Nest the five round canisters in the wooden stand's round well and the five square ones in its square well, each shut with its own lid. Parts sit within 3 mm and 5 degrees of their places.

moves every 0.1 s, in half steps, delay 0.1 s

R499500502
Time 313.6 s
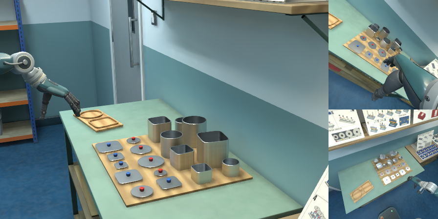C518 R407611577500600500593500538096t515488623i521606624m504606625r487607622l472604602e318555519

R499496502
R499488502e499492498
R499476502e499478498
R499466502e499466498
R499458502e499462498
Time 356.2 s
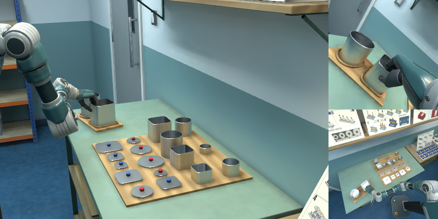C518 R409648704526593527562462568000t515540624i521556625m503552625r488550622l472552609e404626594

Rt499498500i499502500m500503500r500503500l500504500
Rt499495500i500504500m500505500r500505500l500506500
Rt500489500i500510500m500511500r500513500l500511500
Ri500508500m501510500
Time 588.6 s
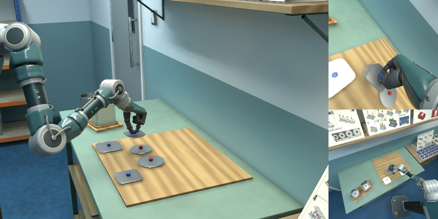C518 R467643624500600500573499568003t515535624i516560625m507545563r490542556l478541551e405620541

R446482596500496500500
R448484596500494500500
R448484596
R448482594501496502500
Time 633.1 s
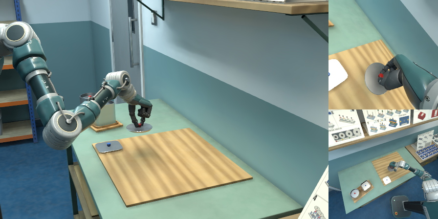C518 R472635622501600500571499571004t515533624i516559625m507545563r490543556l478542551e422607531

R443494597500488500500
R440494596500488500500
R440492596502486499500
R442492596502486499500
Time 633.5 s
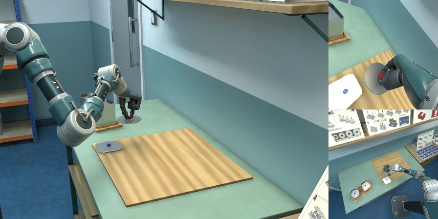C518 R460634643501600500564500577004t515533624i516559625m507545563r490543556l478542551e429611546

R442494596501486502500
R442492596501486502500
R442492596500486500500t503512497
R442492596502486499500
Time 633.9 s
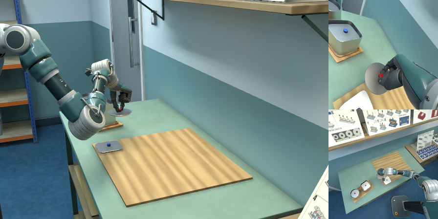C518 R448633663500600500556500583004t515533624i516559625m507545563r490543556l478542551e433613565

R440492594502486499500
R439492592502486501500
R439492592502486501500
R442492594502488499500
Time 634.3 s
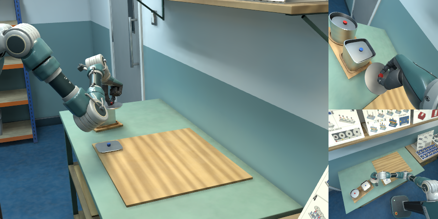C518 R436632684500600500547500588004t516533624i516559625m507545563r490543556l478542551e432614586

R442492594500488500500
R442492594501488502500
R442492594502488499500
R441492592502488499500
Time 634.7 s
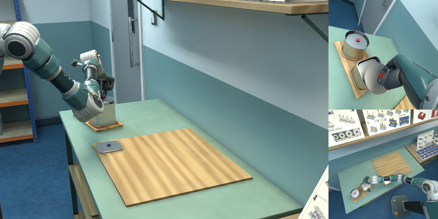C518 R424631705500600500539500592004t516533624i516559625m507545563r490543556l478542551e425612606

R441492592502490501500
R441494592502492501500t501512496
R443496589502492499500
R445500584502492499500
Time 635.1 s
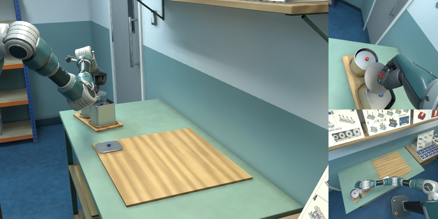C518 R412630726500600500532500595004t516533624i516559625m507545563r490543556l478542551e415606624

R455506567502494499500
R470512543502496499500
R485512520
R493508506
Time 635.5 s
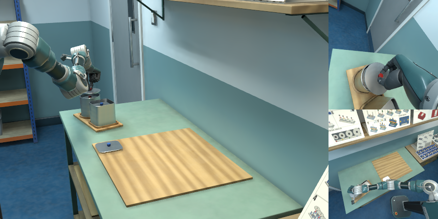C518 R403631741500600500527500596004t516534624i516559625m507545563r490543556l478542551e406599636

hold
hold
R497500497
hold
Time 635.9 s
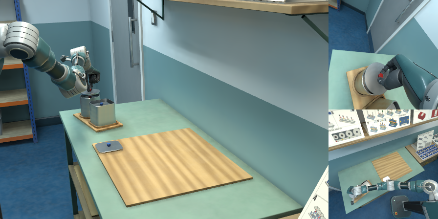C518 R402633742500600500527500596004t516534624i516559625m507545563r490543556l478542551e405599637

hold
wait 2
R498496494
hold
hold
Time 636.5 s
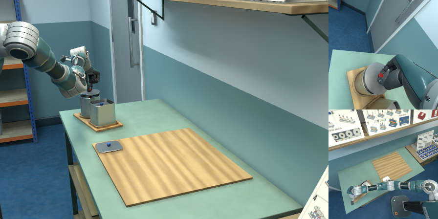C518 R402633742500600500527500596004t516534624i516559625m507545563r490543556l478542551e405599637

hold
R497504497
R497508495499498498500
R497512495
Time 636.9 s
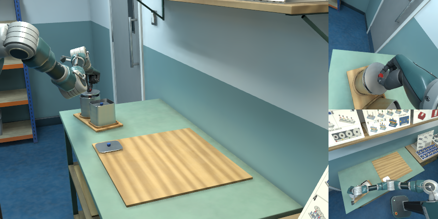C518 R402633741500600500527500596004t516534624i516559625m507545563r490543556l478542551e405599636

R497510497
R497510497
R498508499t500512496
R499508498
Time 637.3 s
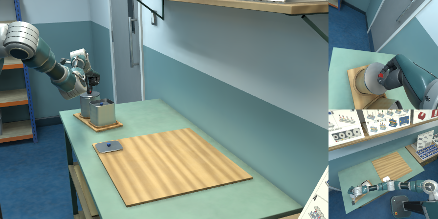C518 R402636741501600500526500596004t516534624i516559625m507545563r490543556l478542551e405600636

R497506497
R497504497
R498502499
hold
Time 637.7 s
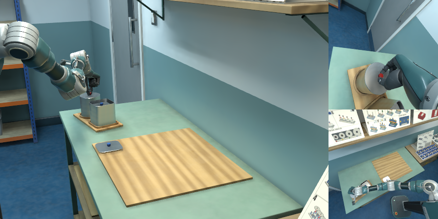C518 R402637741501600500526500596004t515533624i516559625m507545563r490543556l478542551e405600636

R499502496
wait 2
R498500499
R496498499
R494498500
R494498500
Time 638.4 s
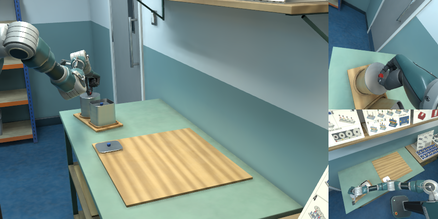C518 R402637741501600500526500596004t515533624i516559625m507545563r490543556l478542551e405600636

R494498500
R494498500
hold
hold
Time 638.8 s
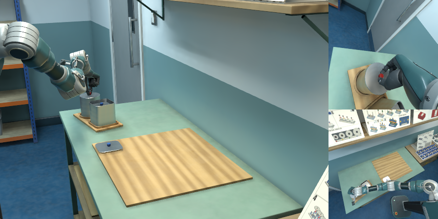C518 R401637742501600500526500596004t515533624i516559625m507545563r490543556l478542551e404600636

hold
Rt501506498i501494498
R499498496t500499500i500499500
Ri500501500
R499496496t500499500i500502500
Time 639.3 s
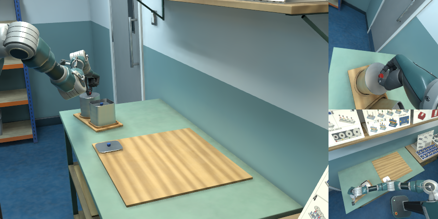C518 R401637742501600500526500596005t514532624i516560626m507545563r490543556l478542551e404600636

R499490496t500498500i500502500
R499482498t500497500i499502500
R499478498t500494500i499507500m500498503r500500503l500499503
R498480499t501495500m500499504r500499504
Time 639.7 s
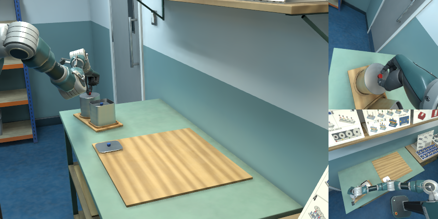C518 R401635742501600500526500596009t514530624i515562626m507545563r490543556l478542551e405600636

R498486499m500499507r500498507l501498506
R498492499l500499503
Rm500500503r499500504
Rm500500502r500500502l500500502
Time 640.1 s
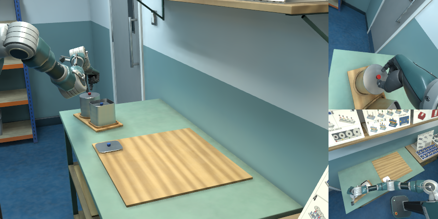C518 R401633742501600500526500596016t515525624i515569626m507544570r490541563l478540556e405599637

Rm500500502r500500502
R499498496
Rm500500502r500499501l500500502
R499496496m500500502r500499501
R502488485l501500501
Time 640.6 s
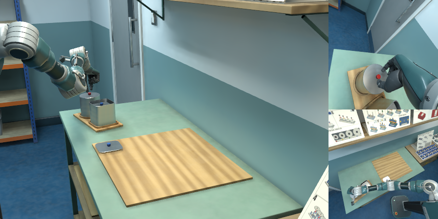C518 R401633742501600500526500596016t515525624i515569626m507543572r490540565l478539559e405599637

R508480469m499500502
R520484441500498500500
R528494416500496500500
R533504403500496500500e557538423
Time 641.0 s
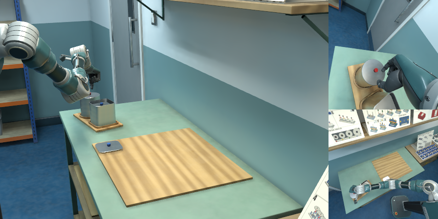C518 R404630733501600500525499597016t515525624i515569626m506543574r490540566l479539559e409603632

R534508398500494500500e558534419
R534510398498494501500
R534512398498492501500
R534512398498492501500
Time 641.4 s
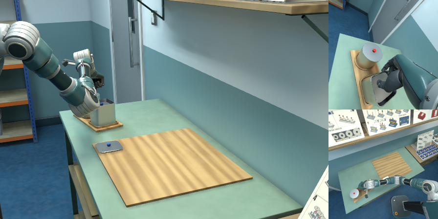C518 R412632712501600501521499598016t515525624i515569626m506543575r490540566l479539559e421611613

R536512398498492501500
R536512398498492501500
R536512398500492500500
R534512398500494500500
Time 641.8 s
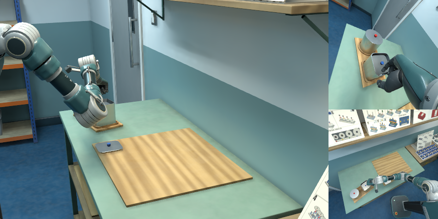C518 R420634690501600501515499599016t515525624i515569626m506543575r490540566l479539559e431614592

R533512396498494501500
R534512398498492501500
R536514398498492501500
R534514398500492500500
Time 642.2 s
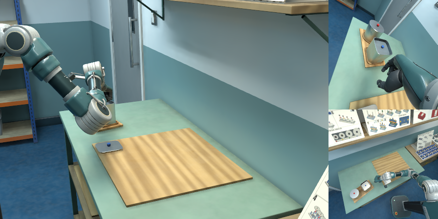C518 R427637668501600501510499599016t515525624i515569626m506543575r490540566l479539559e438610568

R534514398500494500500
R532522401498494501500
R530536408498494499500
R526554423499494498500
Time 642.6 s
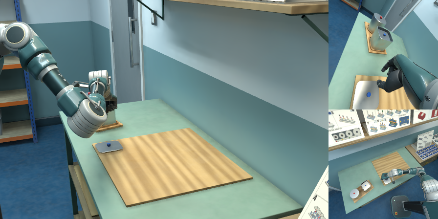C518 R435641647500600501505499600016t515525624i515569626m506543575r490540566l479539559e438603544

R520566441
R511560464498498501500
R502546485498498501500
R499526498
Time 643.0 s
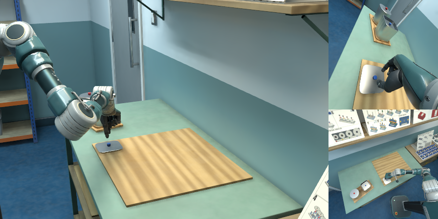C518 R439653636501600500502500600016t515525624i515569626m506543575r490540566l479539559e432599530

R498510501
hold
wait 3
R499500502
R497500505
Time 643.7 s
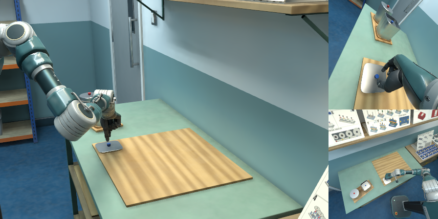C518 R439656636501600500502500600016t515525624i515569626m506543575r490540566l479539559e431600530

hold
R498500501
hold
hold
R498508501
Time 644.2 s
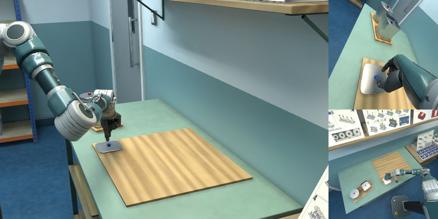C518 R439656636501600500502500600016t515525624i515569626m506543575r490540566l479539559e431600531

R499516502500498500500
R497526503
R498530501
R498526501
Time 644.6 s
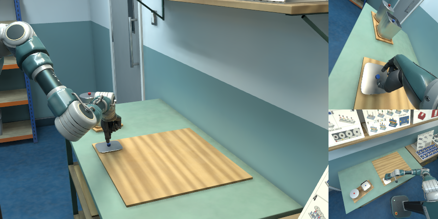C518 R439659637501600500501500600016t515525624i515569626m506543575r490540566l479539559e431601532

R498518501
R498510501
hold
hold
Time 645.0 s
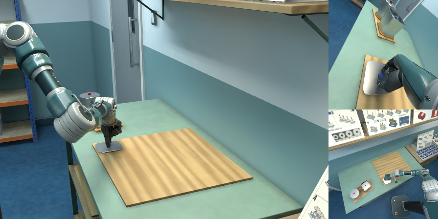C518 R439663637501600500501500600016t515525624i515569626m506543575r490540566l479539559e430602532

hold
Rt500504501i500494500
hold
Rt500505500i500493500
Rt500506500i501493500
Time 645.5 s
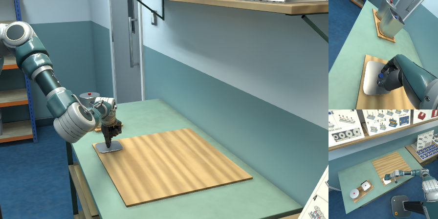C518 R439663637501600500501500600010t515528625i515564626m506543575r490540566l479539559e430602532

R498500501t500506500i501493500
Rt500505500i501493500
R498500501500498500500t500502499i500496499
Rt500507497i501492497m500500499r500501499
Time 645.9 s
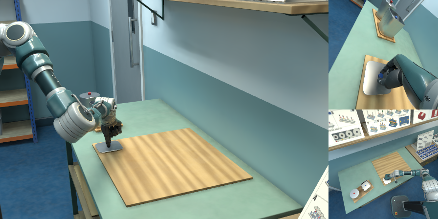C518 R439663637501600500501500600004t515532625i516559627m506543575r490540566l479539559e430602532

R498502499500500500500t501512496i502488495m501500497r500500497l500500497
Rt501515495i502486494
Ri502487495m500500497r500500497
Rm500500497r500500497l501501498
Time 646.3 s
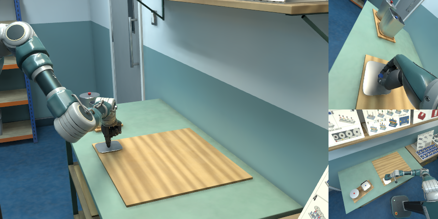C518 R439664637500600501501499600003t515533624i516558625m507544572r490540563l479540556e430602532

Rt501513496m500500497r500500497l501501498
Rm500500497r500500497l500501498
hold
R498490501m500500497r500501497l500500498
R498476501
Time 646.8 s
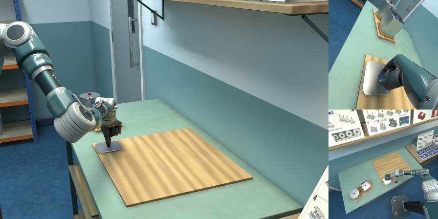C518 R439664637500600501501499600003t515533624i516558625m506544568r490540560l479541554e430602532

R499452502500498500500
R498430507500496500500m500500497r499501498l500501498e520480499
R494416518500496500500
R489410536500494500500
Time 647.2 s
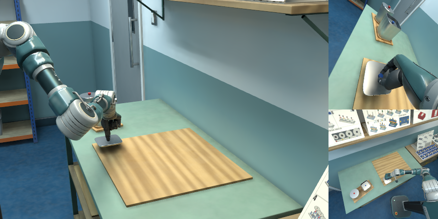C518 R439654637500600501499499600003t515533624i516558625m507544566r490541557l479541552e433599532

R484416560500494500500t502514496m500501498r500502499
R481434579500494500500
R478454592500492500500
R476472599500492500500
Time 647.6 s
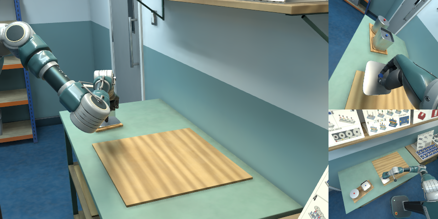C518 R436638649500600501495499600003t515533624i516558625m507545563r490543556l478542551e442597543

R473482602500492500500
R473484604500492500500
R473486604502492499500
R473486602502494501500
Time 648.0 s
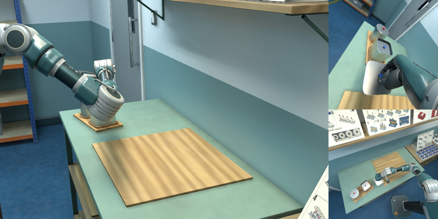C518 R431633670500600500489500599003t515533624i516558625m507545563r490543556l478542551e450597567

R470488601502494501500e474522606
R471488603502492501500
R472492598
R474494589502496499500
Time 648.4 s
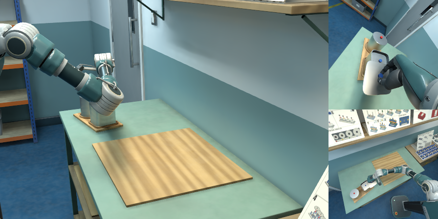C518 R426631693500600500484500599003t515533624i516558625m507545563r490543556l478542551e446600591

R477502570502496499500
R483510546502496499500
R490512523
R496506507
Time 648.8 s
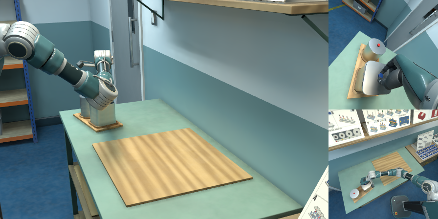C518 R422632709500600500481500598003t515533624i516558625m507545563r490543556l478542551e439601606

hold
hold
hold
hold
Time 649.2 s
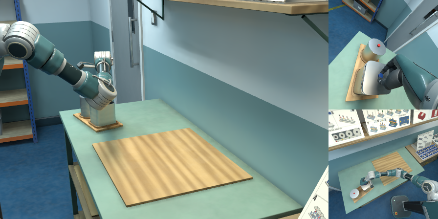C518 R422633710500600501481499598003t515533624i516558625m507545563r490543556l478542551e438601607

hold
R497498497
hold
hold
R497498497
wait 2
R498502499498498501500
R498508499498496499500
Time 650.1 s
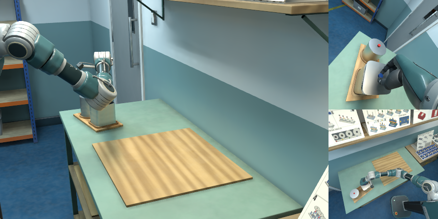C518 R422633710500600501481499598003t515533624i516558625m507545563r490543556l478542551e438601607

R498512499
R499512498
R499510498
R498508499
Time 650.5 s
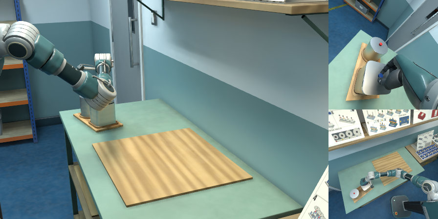C518 R422636710501600500479501598003t515533624i516558625m507545563r490543556l478542551e438602607

R498506499
R497506497
R497504497
R498502499
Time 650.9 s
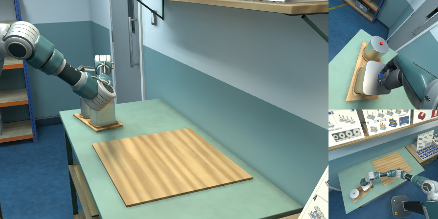C518 R422637710501600500479501598003t515533624i516558625m507545563r490543556l478542551e437602607

R498502499
hold
hold
R498500499
R498498501
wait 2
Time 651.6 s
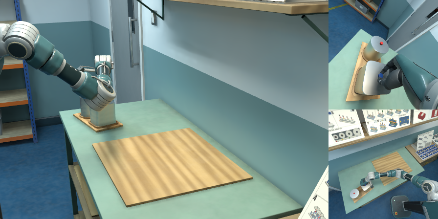C518 R422637710501600500479501598003t515533624i516558625m507545563r490543556l478542551e437602607

hold
Rt501510497i502490497
Rt500504499i500497499
Rt500499500i500501500
Rt500499500i500501500
Rt500498500i500502500
Rt500498500i500502500
Rt500494500i499507500m500500502r500499501l500499501
Rt500494500i499510500r500499502
Rt500496500i499510499m500499507r500499505l501498505
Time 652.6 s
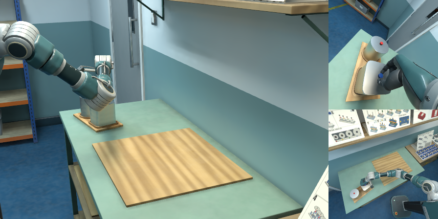C518 R422637710501600500479501598009t515529625i516562626m507545563r490543556l478541551e437602607

Ri499507499m500499504r500499504l501499504
Ri500502500m500499507r500499506l501498504
Ri500498501m500500506r500499505l500499504
R497496497m500500502r500499505l500500504
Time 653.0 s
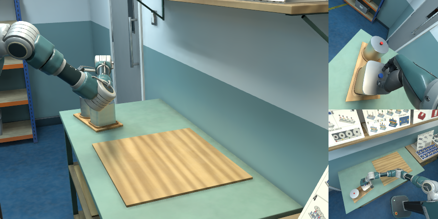C518 R422637710501600500479501598018t515525625i515572625m507544569r490541561l479539556e437602607

R497488497i500497500m499500502r500500502
R499482498r500500501
R499478498
R498480499m500500501
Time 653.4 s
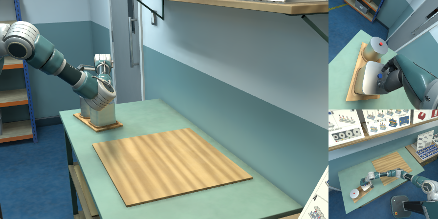C518 R422635710501600500480501598016t515525625i515569626m506543573r490540565l479539559e438602607

R498486499
R498492499
hold
hold
